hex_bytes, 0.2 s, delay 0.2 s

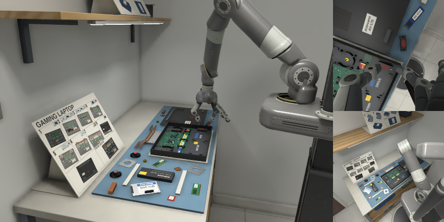R 220 509 1378, 0 99 11, 100 -1 9, 38, tips 0 -31 176, 30 125 157, 0 29 178, -30 122 159. Base. Camera 593, 1 32 95, 100 -2 0

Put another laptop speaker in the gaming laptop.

87F8A88068577C43F4BEA800800800800800800800800800800800800800800800
